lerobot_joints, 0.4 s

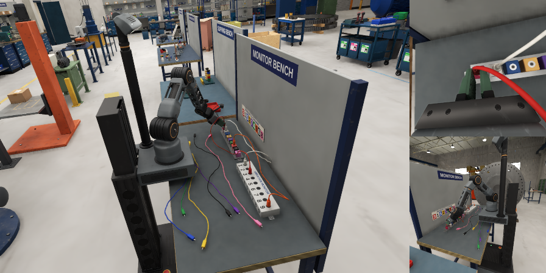R joints -57 45 104 93 -37 -46, 437 376 77, 71 -1 -71, -1 -100 0, 13. Torso joints 573. Base. Camera 104 -1137 853, 12 86 -49, 98 -18 -8
{"j1.pos": -57.1, "j2.pos": 45.3, "j3.pos": 104.2, "j4.pos": 93.3, "j5.pos": -36.8, "j6.pos": -46.0, "grip.pos": 13, "t1.pos": 573.4, "forward.pos": 0.0, "left.pos": 0.0, "turn_left.pos": 0.0}

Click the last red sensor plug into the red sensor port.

{"j1.pos": -56.9, "j2.pos": 47.9, "j3.pos": 102.9, "j4.pos": 92.6, "j5.pos": -36.0, "j6.pos": -44.9, "grip.pos": 0, "t1.pos": 573.2, "forward.pos": -0.1, "left.pos": 0.0, "turn_left.pos": 0.0}
